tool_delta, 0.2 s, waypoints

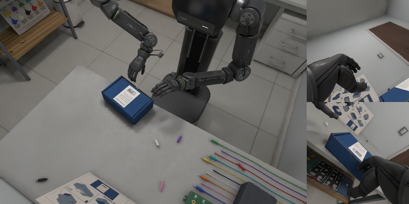R -54 870 660, -6 100 -8, -60 -10 -79, 55, tips 13 5 104, 17 73 105, 4 73 106, -11 73 102, -23 73 92. L 30 785 502, -80 33 -50, 23 94 24, 37, tips 13 -14 104, 17 -64 106, 3 -64 105, -10 -65 102, -24 -67 92. Base. Camera 1740, 3 86 50, 100 -3 0

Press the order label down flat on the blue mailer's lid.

R497531515500500500501t500501500i500499500r500500500l500499500 L500500500501499501501t500500500i500500500m500500500l500500500 B500500500
